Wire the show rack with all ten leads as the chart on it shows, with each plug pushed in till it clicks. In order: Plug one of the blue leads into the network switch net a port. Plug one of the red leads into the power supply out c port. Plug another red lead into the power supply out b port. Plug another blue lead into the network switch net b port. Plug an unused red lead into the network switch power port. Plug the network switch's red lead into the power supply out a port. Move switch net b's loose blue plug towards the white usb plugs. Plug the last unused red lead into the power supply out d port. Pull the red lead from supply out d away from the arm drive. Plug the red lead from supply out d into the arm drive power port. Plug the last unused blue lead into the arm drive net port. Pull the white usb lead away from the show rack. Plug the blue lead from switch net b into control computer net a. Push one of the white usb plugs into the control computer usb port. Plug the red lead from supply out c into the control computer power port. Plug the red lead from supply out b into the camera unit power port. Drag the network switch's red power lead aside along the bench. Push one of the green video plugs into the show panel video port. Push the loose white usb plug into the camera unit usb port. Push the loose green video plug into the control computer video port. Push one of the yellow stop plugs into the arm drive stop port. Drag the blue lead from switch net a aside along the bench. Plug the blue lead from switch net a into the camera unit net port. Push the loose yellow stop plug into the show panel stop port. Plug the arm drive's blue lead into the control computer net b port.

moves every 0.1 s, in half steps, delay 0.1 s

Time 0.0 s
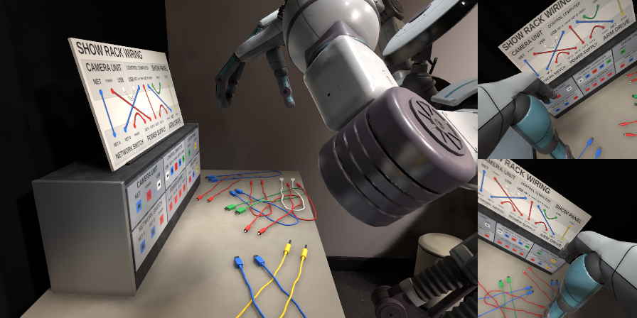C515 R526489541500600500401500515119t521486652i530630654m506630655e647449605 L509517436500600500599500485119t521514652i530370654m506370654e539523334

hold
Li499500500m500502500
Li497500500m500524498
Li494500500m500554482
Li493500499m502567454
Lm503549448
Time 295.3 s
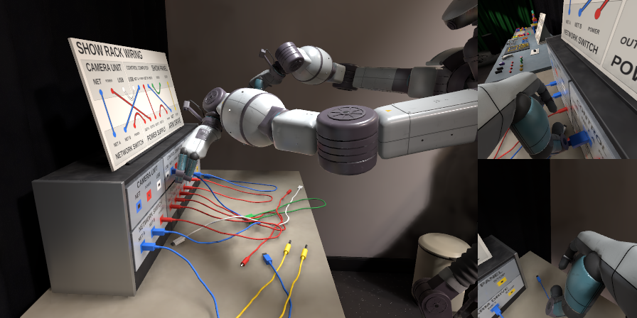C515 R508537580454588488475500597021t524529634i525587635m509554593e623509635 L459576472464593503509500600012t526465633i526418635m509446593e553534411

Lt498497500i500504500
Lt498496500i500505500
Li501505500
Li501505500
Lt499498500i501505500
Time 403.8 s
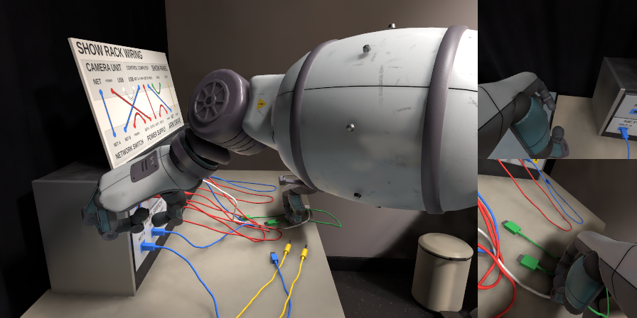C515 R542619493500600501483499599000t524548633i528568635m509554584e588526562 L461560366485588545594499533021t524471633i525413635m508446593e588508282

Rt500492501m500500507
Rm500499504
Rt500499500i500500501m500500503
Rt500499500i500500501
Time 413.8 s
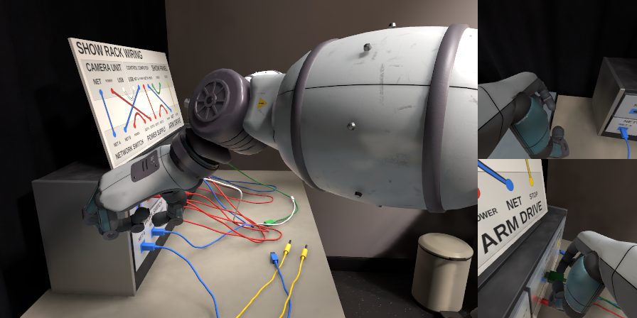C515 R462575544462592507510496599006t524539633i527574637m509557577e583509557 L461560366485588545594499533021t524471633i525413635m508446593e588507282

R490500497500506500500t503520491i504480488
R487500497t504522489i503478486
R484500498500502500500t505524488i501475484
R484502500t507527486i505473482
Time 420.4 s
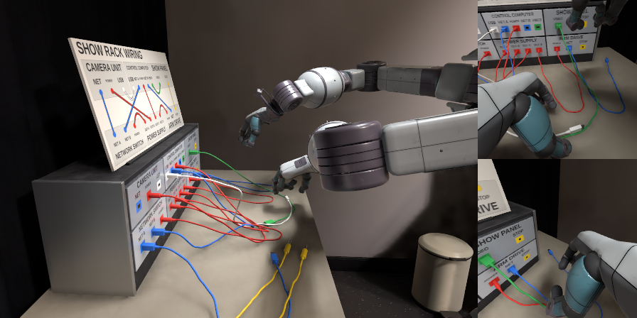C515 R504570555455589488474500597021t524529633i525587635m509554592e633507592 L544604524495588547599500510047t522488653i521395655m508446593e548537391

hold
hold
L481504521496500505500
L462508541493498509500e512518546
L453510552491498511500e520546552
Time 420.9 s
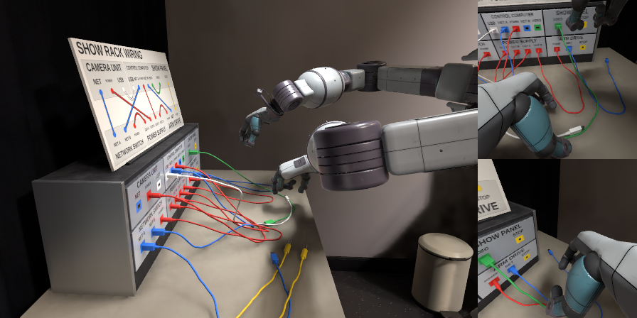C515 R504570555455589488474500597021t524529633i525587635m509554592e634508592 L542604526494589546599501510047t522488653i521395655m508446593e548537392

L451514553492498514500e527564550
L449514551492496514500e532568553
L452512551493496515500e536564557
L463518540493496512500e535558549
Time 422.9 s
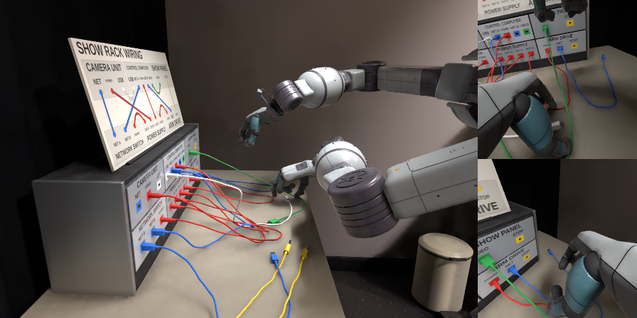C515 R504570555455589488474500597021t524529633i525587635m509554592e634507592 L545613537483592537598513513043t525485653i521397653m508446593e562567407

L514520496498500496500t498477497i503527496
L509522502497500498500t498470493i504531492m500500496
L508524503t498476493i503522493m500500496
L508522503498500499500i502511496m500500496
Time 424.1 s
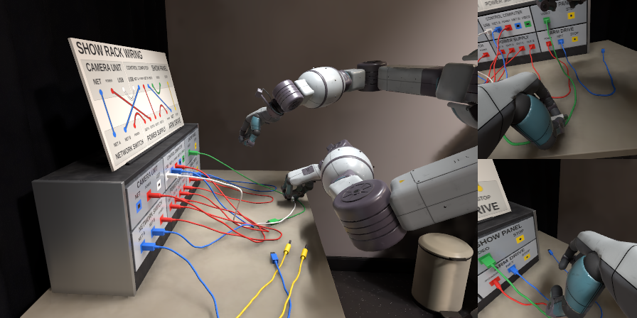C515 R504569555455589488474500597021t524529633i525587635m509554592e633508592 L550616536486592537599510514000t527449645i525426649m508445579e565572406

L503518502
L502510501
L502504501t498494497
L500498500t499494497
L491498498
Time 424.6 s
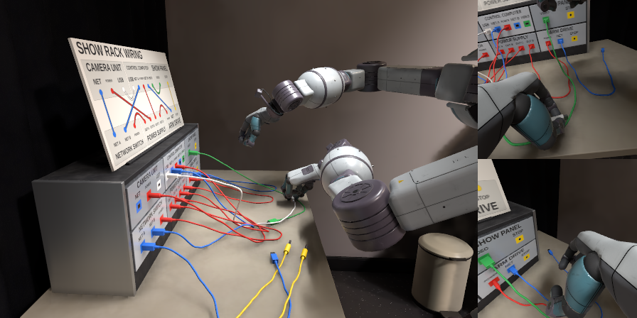C515 R504570555455589488474500597021t524529633i525587635m509554592e634508592 L550616536487592536599509513000t527451646i525427649m508445579e565572406

L482498496
L478498493
L478498493e492490491
L482500494
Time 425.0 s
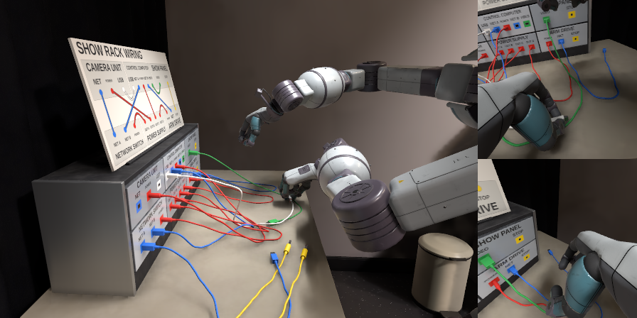C515 R504570555455589488474500597021t524529633i525587635m509554592e634508592 L547615535487592536599509513000t527452646i525428649m508445579e564572404

L490502497t500492497i502511495
Lt498501501i501501500m500500502
Lt495523507i498481505m500500505
Lt495536507i497467506m500503511
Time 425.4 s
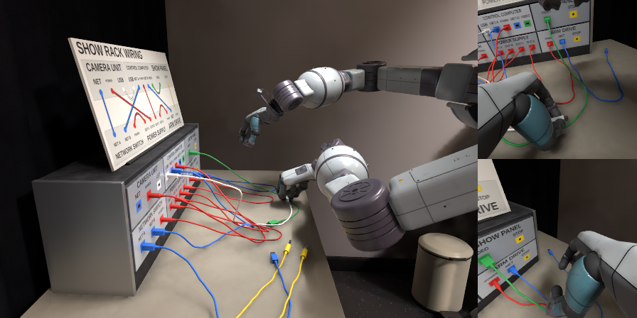C515 R504570555455589488474500597021t524529633i525587635m509554592e634508592 L545615534487592536599509513000t527453647i525427649m508445580e564571403

Lt495538506i496468504m500502510
Lt495537502i498482501m500500509
L503514502t494532500
Lt493528498m500499502
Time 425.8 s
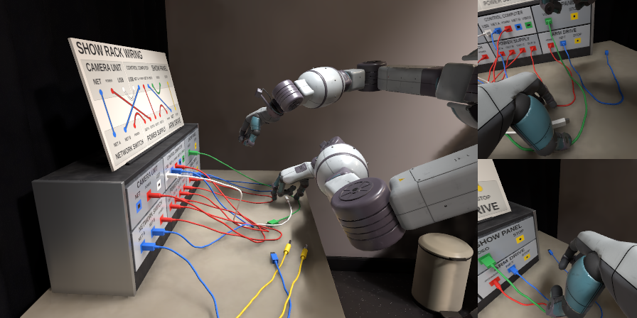C515 R504569555455589488474500597021t524529633i525587635m509554592e633507592 L544613534488592537599508513042t526482653i521394655m508446592e563570403

L503514502t492521498i500501500
L503504502
L502490501t493506499
L502482497t497492501i500504496
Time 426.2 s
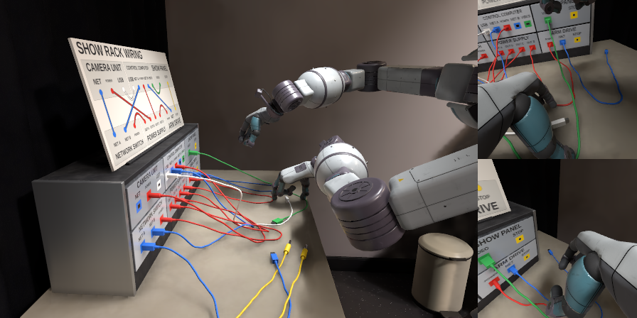C515 R504570555455589488474500597021t524529633i525587635m509554592e634508592 L545613534489592537599507513063t522503652i521394655m508446593e563570403

L500476490502500501500t501485502i501507491e490488490
L498480480507500498500t502486500i502509486e490494474
R500500500 L497486472508500496500t502489495i503509484
L497496465509498495500t502490488i502509489
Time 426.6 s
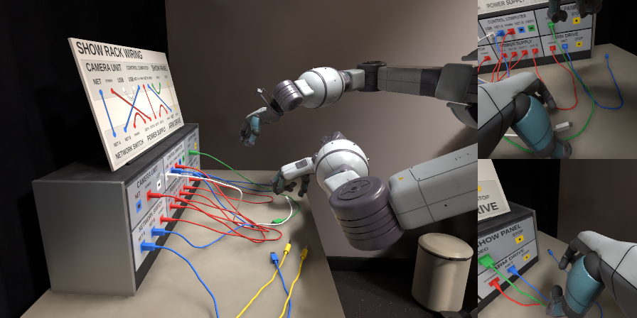C515 R504570555455589488474500597021t524529633i525587635m509554592e634508592 L544609531489591539599506514044t521489653i523404643m508446593e562569400

L497498465511498493500t503490483i502509495
L498500468509500495500t502491485i501503499
L498500473507500495500t501491491i501504500e499506463
L500502484t500491496i500504500e499502479
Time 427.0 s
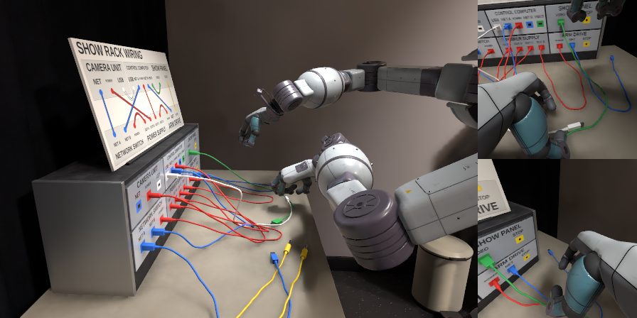C515 R504570555455589488474500597021t524529633i525587635m509554592e634508592 L544608524492589545599501515027t524476635i525413635m508446593e561572390

L499500494501500498500t500500502i500503499e498500493
L502502501t500493499i501510496m500500497
Lt500503499i500501500m500499500
Lt500499498m500500501
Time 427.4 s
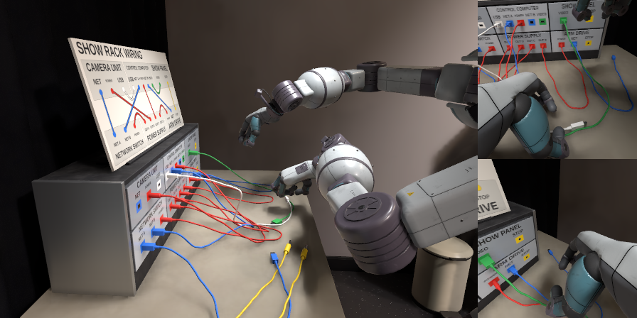C515 R504570555455589488474500597021t524529633i525587635m509554592e634508592 L544608523493588546599500515016t524469634i526421633m508446591e561573388

Lt500498500
L492504517500500503500i500500501
L478508544504502508500t500495500
L472514562506504512500t500496499i500504499m500500499e505494542
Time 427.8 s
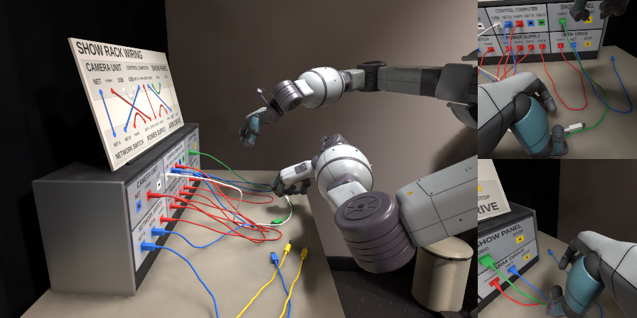C515 R504570555455589488474500597021t524529633i525587635m509554592e634508592 L543608526492588547599502515016t524468634i526418635m508446593e561573389

L468516559505504517500t501490496i502510496m500500496
L471516556504504518500t500499500i500501500m500499500
L472518554505504519500t500498500i500502500m500500499e510500541
L476518547506504518500t499504502i499495502m500500502e508500535
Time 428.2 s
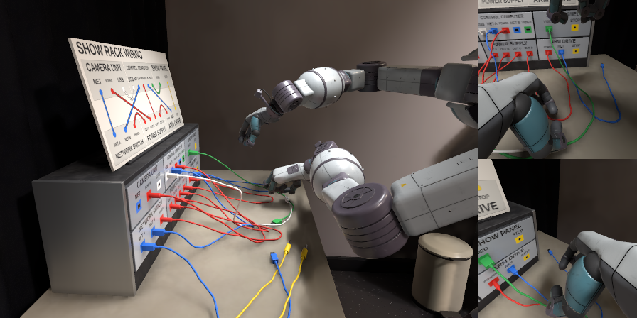C515 R504570555455589488474500597021t524529633i525587635m509554592e634507592 L535612540482585550598514511009t524463632i526422634m509445592e563572401

L483520535506504512500
L489526520505504507500
L495526509
L500522500
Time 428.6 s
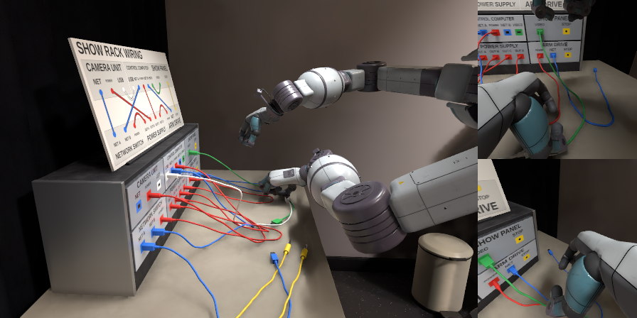C515 R504570555455589488474500597021t524529633i525587635m509554592e634508592 L533617545479582552598519509012t524465633i526420635m509446593e565573404

L503512500
L510512503
L522510505e505504507
L532510505500498500500e506506505
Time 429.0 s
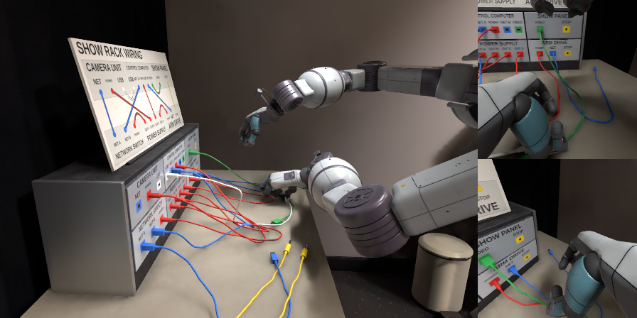C515 R504570555455589488474500597021t524529633i525587635m509554592e634508592 L535618545480582553598518509008t526461632i526419635m509446593e566574404

L537510501501498496500t498505502e508510503
L535512495500500490500t498506502
L528512484500500490500t497506502
L518510474500500490500t497506502
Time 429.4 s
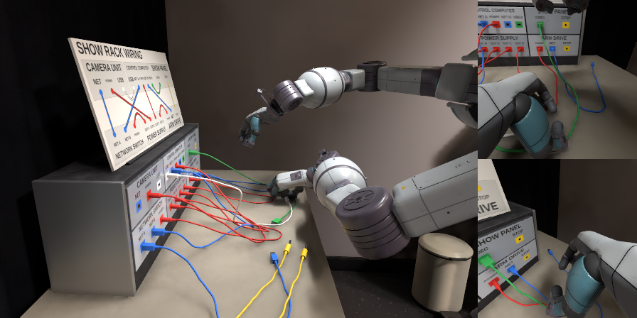C515 R504570555455589488474500597021t524529633i525587635m509554592e634508592 L541618545484583554599513510009t526462633i526419635m509446593e567576404

L513510464500500490500t496506501
L507508459500500490500t495505501e492506458
L502510458500500490500e492502458
L499510466501502493500t495502501e495502465
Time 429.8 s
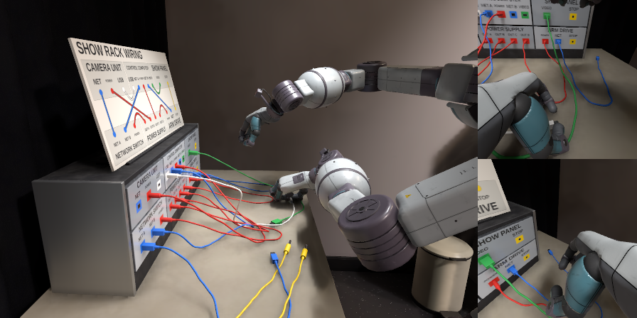C515 R504570555455589488474500597021t524529633i525587635m509554592e634508592 L544619538491584554599504510014t526467634i526419635m509446593e566578397

L497510478501502493500
L497508488t495501500
L498508493498500499500t494500500
hold
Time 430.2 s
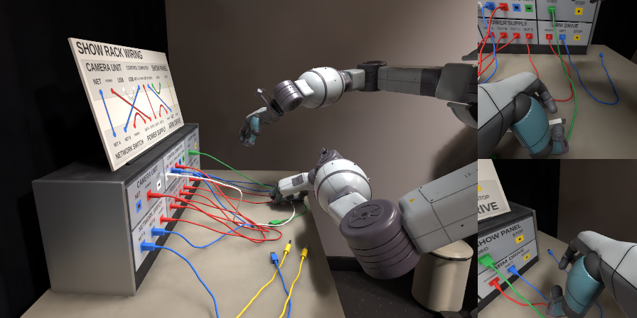C515 R504570555455589488474500597021t524529633i525587635m509554592e634507592 L544619534495584555600499510014t525467633i526419635m509446593e565578392

Lt495499500
hold
Lt495499501
hold
hold
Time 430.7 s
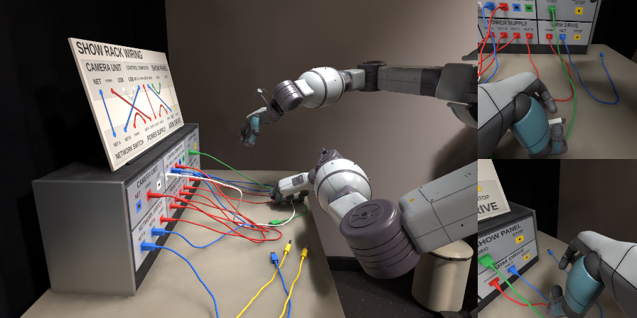C515 R504570555455589488474500597021t524529633i525587635m509554592e634507592 L544619534495584555600499510013t524466633i526419635m509446593e565578392

L500506497t496499500
L501502496
L505500491
L508500486
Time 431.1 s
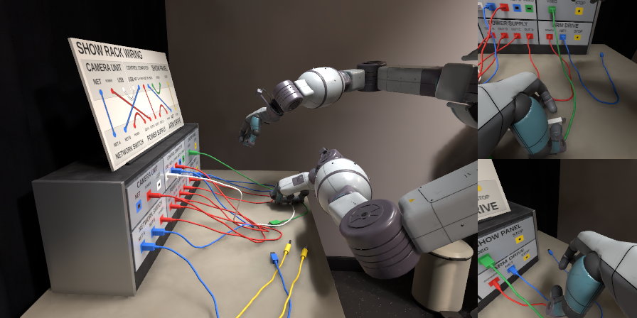C515 R504570555455589488474500597021t524529633i525587635m509554592e634507592 L544619533495584554600499510012t522464633i526419635m509446593e565578392

L510502487t499500500
L505506494
Lt501500500
Lt501501501
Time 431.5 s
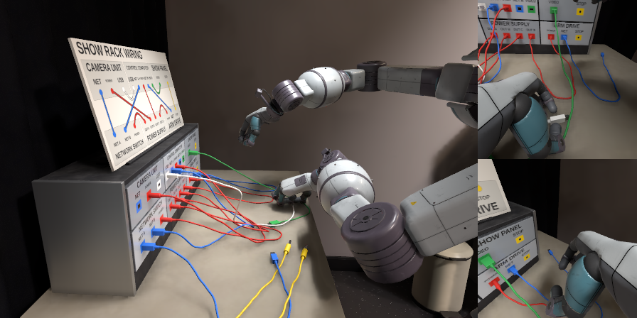C515 R504570555455589488474500597021t524529633i525587635m509554592e634507592 L546619532495584554600500509011t522463633i526419635m509446593e565579390

Lt502499501i500501501
Lt502496501i500504501
Li500505500
Li501506500
Lt500498500i501506500
Lt500498500i501505500
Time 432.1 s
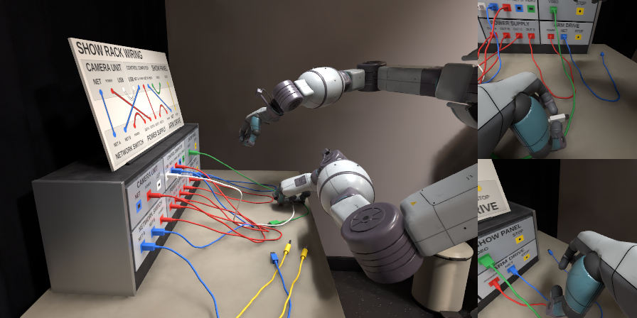C515 R504570555455589488474500597021t524529633i525587635m509554592e634507592 L546619532495584554600500509005t524460633i526424635m509446593e565579390

Lt500497500i501505500
Lt500497500i501505500
Lt499496500i500505500
Lt500500499i500501499
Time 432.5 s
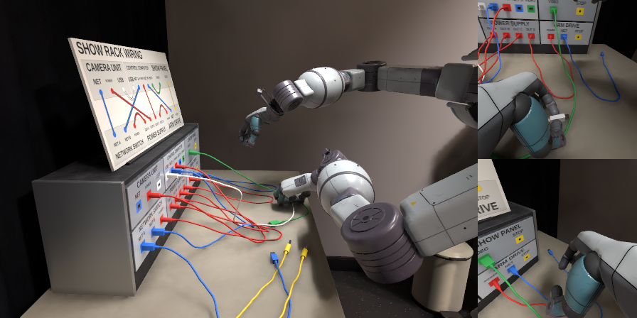C515 R504570555455589488474500597021t524529633i525587635m509554592e634507592 L546619532495584554600500509000t525458633i528430636m509446593e565579390

Lt501489495i502511494m500500498
Lt502479489i504520487m500501496
Lt502477488i504521486
Lt502480490i503519488m500500496
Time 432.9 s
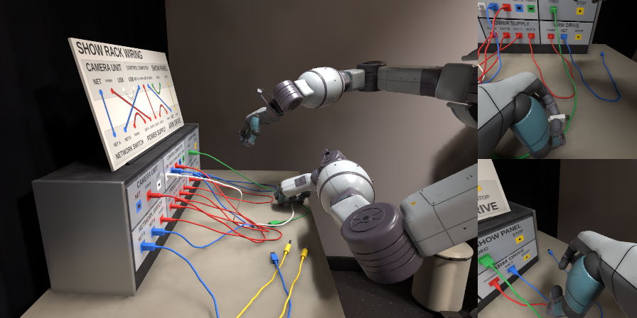C515 R504570555455589488474500597021t524529633i525587635m509554592e634507592 L546619532495584554600500509000t525456633i528433636m509446590e565579390

Lt503477487i504522485m500500496
Lt504475485i505524483m500500496
Lt504473485i505525482m500500496
Lt504473484m500500496e493492499
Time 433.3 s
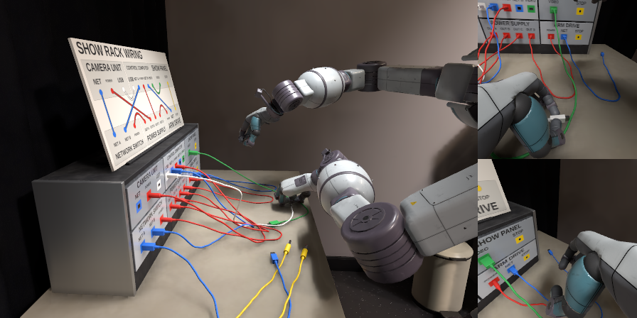C515 R504570555455589488474500597021t524529633i525587635m509554592e634507592 L546619532495584554600500510000t524456633i528432636m509446585e565579390

Lm500500496e479468501
Li506526481m500500496e469446504
L500502500e465436505
Lm500499498e467434510
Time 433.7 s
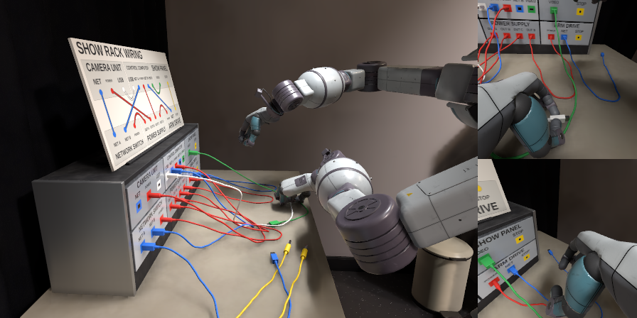C515 R504570555455589488474500597021t524529633i525587635m509554592e634507592 L546619532495584554600500510000t524456633i528432636m509446581e562573390

Le468432511
Le472430513
L499502502e475430516
L499500502e477430520
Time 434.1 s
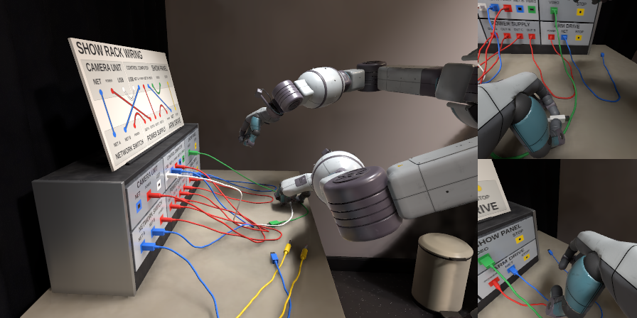C515 R504570555455589488474500597021t524529633i525587635m509554592e634507592 L546619532495584554600500510000t524456633i527432636m509445579e555558393

Le480430522
L499500502500500500500t504474485i505525482m500499499e484430523
Lt504478488i505521486e489444520
Lt503481490i504518488
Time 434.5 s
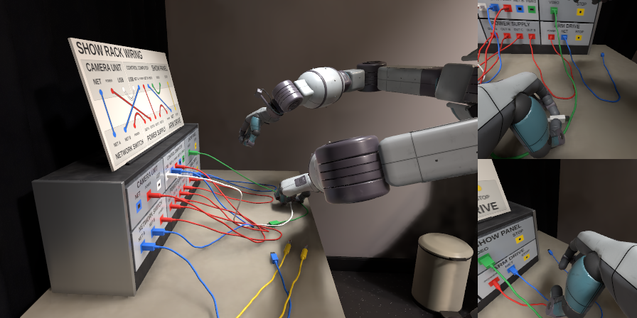C515 R504570555455589488474500597021t524529633i525587635m509554592e634508592 L546619532495584555600500510000t524456633i527432636m509445579e551543397

Lt502485493i503515491
Lt502486493
hold
hold
L501498498e501506496
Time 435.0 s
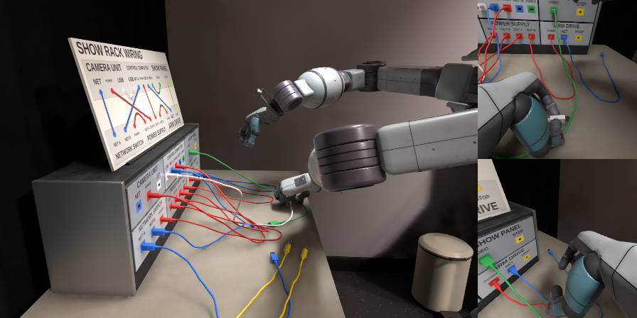C515 R504570555455589488474500597021t524529633i525587635m509554592e634508592 L546619532495584554600500510000t524456633i527432637m509444578e550540398

L500492497e502516488
L499480494e502520481
L500464490e496504479
L501438473e488474467
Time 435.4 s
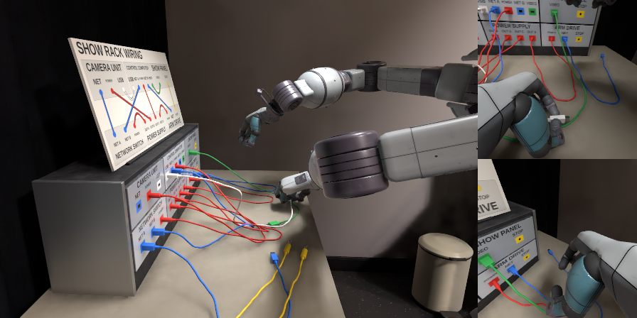C515 R504570555455589488474500597021t524529633i525587635m509554592e634507592 L546616531495584554600500510000t524456634i527432637m509444578e550543396

L499420450e481452447
L492424420t502485493m500500501e481450418
L492444394t503482491i504518489e484456395
L489462379t503479489i504520487e490464380
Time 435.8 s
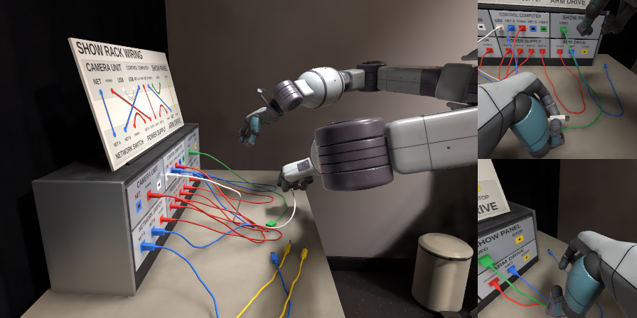C515 R504570555455589488474500597021t524529633i525587635m509554592e634508592 L545600514494584554600500510000t524456634i527432637m509444578e546533378

L486470376t504477487i505522485e498468374
L486478376t504475485i505524482e508474371
L486476376500500497500t505473483i506527480e516470367
L477474377499492492500e521464374
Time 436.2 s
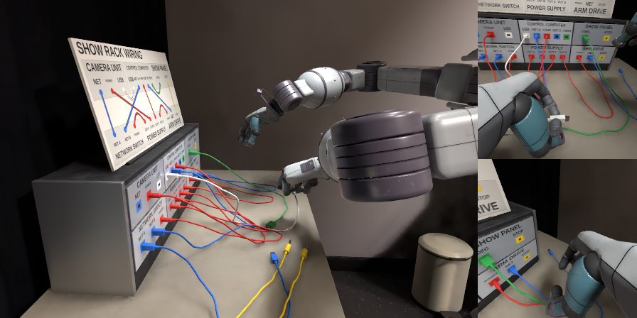C515 R504570555455589488474500597021t524529633i525587635m509554592e634508592 L542595491494583555600500510000t524455634i528432637m509444579e547528358

L465472380499482482500e526462383
L450468389501468463500e529464396
R498500499 L438464397505454448500e530470411
R499496492500496500500 L428462404512446443500e530476424
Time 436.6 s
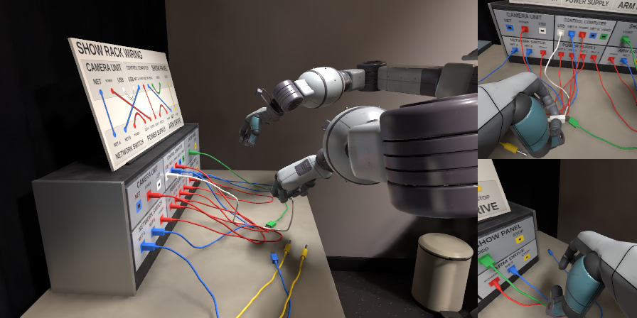C515 R504570555455589488474500597021t524529633i525587635m509554592e634507592 L534588467501583556594481527000t524455634i527432637m509444579e552521333

R499486479500488500500 L420460411518442442500e529482434
R498472458502478497500 L410460424524442445500e529498441
R496460438504466495500 L401458442529444447500e521506461
R493448418503454492500 L394464467534444451500e510514485
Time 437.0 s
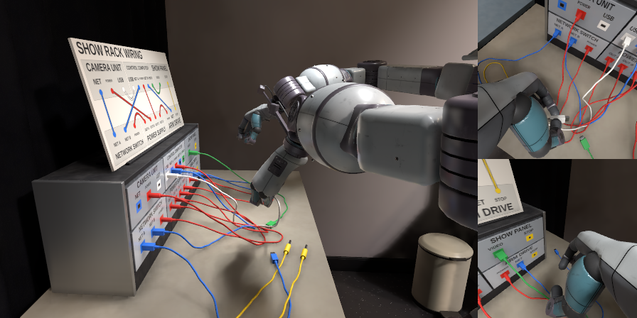C515 R504565548458589483462500593021t524529633i525587635m509554592e634507592 L517579450507572569560442555000t524455634i527432637m509444579e559519318

R493442405505446491500 L390466494539444457500e499524504
R493436400506442492500 L391472515544444464500e494534518
R494440401507444495500 L394482528547444466500e491544524
R494444414505452497500 L392488529552444473500e495552522
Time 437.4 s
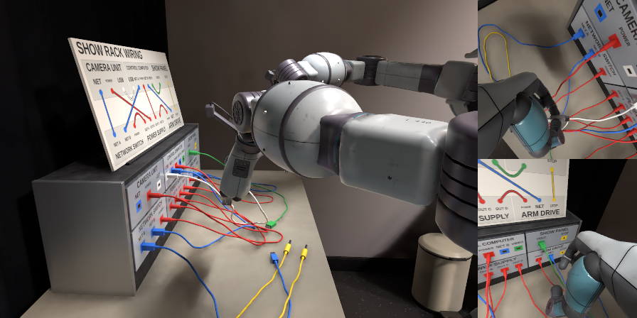C515 R502553528472592474430499571021t524529633i525587635m509554592e631502591 L493572451493547588514413548000t524455634i527432637m509444579e559524317

R496458431504462495500 L393502525553444478500e499562520
R494468452502474497500 L400512520547452486500e502560520
R497482472501486498500 L412520514538462494500e501552521
R499492489 L433518511524474499500
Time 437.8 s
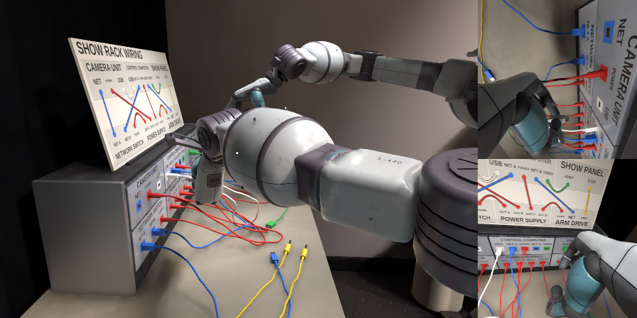C515 R502545514482594471414499552021t524529633i525587635m509554592e626497588 L469571456464518592487402514000t524455634i527432637m509444579e558535323

R501498498497498500500 L452516506513486500500
L469508504506494502500
R500500500500500500500 L482508504
L489504501t505474484i506526481
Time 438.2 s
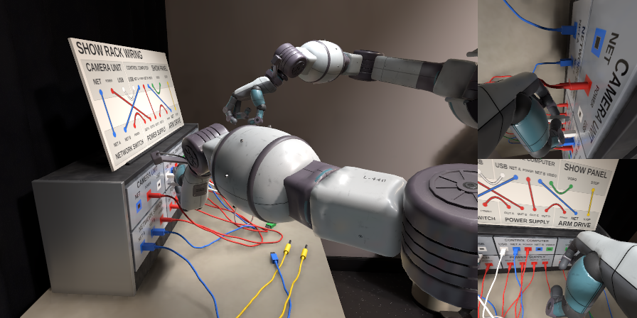C515 R502544513482594470414500550021t524529633i525587635m509554592e625497588 L459573457456510589486401504000t524455634i527432637m509444579e557541328

L493504499t504477487i505522484m500499498
L496502499t503481490i504519488m500499497
Lt502485492i503516490
Lt502486493i503515491m501500500
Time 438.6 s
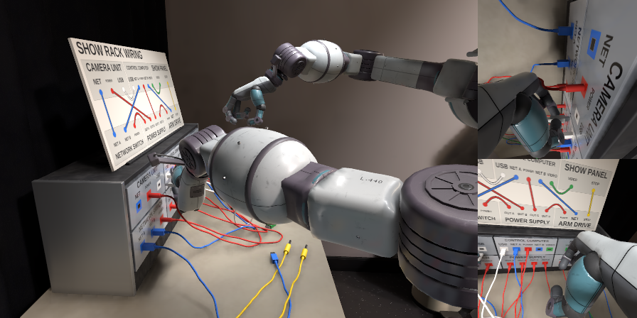C515 R502544513482594470414500550021t524529633i525587635m509554592e625497588 L458574457456510589486401504000t524456634i527432637m509443577e557542329

Lm500501501
hold
hold
L497500498498498499500
L494498495497498498500
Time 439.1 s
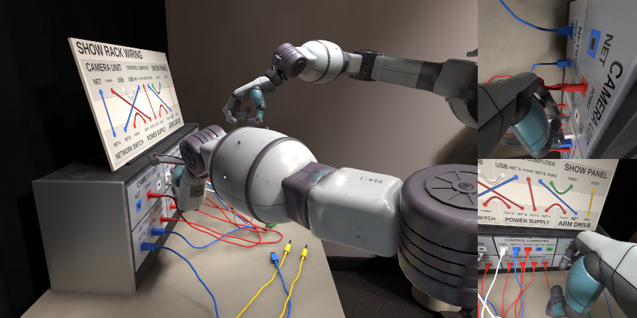C515 R502544513482594470414500551021t524529633i525587635m509554592e625497588 L458574457455510589486401504000t524456634i528432637m509444577e557542329

L491498495497498498500
L488498496495498496500t503485492i503516490m500500501
L488500498495498496500t503482490i503518488
L490498500497498498500t503479489i504520486
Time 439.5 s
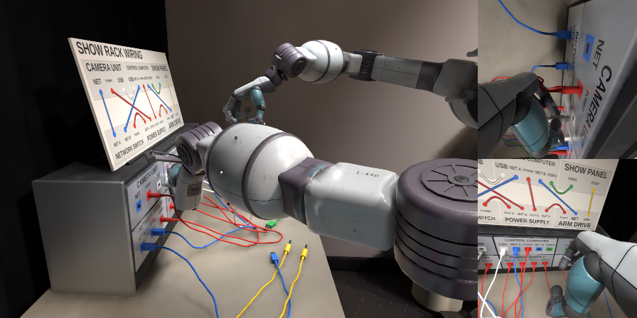C515 R502544513482594470414500551021t524529633i525587635m509554592e625497588 L455574456454514588483402506000t523456634i527432637m509444578e556540331

Lt504477487i505523484
Lt504475485i505525482
Lt505472483i506527480
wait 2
L497500500
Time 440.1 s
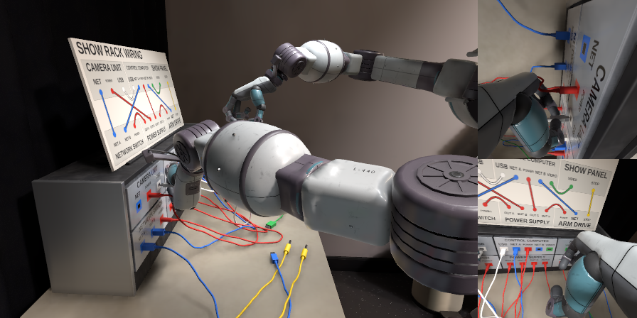C515 R502544513482594470414500551021t524529633i525587635m509554592e625497588 L455574456453514587483402507000t523455634i527432637m509444578e556540331

L496500499t505475485i506524482
L494500501t504479488i505521485m500499499
L494500501t504479489i505521486m500500499
L494500501t504477487i505523484
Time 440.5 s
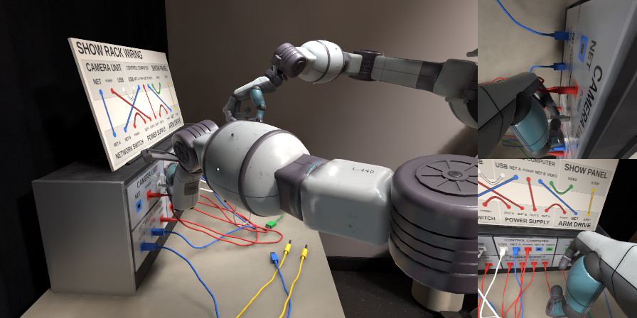C515 R502544513482594470414500551021t524529633i525587635m509554592e625497588 L454574456453514587483402507000t523455634i527432637m509444578e555540332

L494500501t505474485i506525482m500500501
L496500499t505472483i506527480m500500501
hold
R500502500 Li506527479
